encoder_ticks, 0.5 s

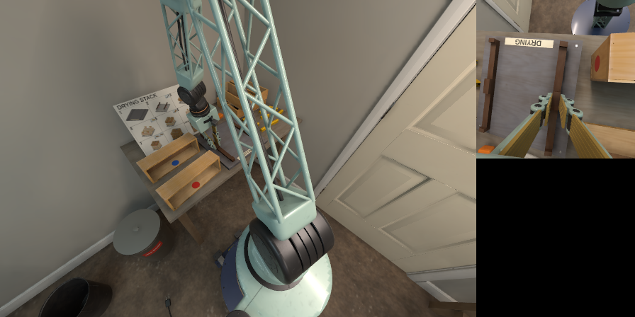R joints 13 33 127 -32 21 17, 598 -201 52, -2 -19 -98, 0 98 -19, 19. Torso joints 64. Base. Camera 36 157 690, 47 -45 -76, -69 -72 0
2199,2425,3498,1681,2289,2243,19,64,0,0,2048

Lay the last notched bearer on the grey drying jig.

2206,2423,3505,1699,2269,2224,9,64,0,0,2047
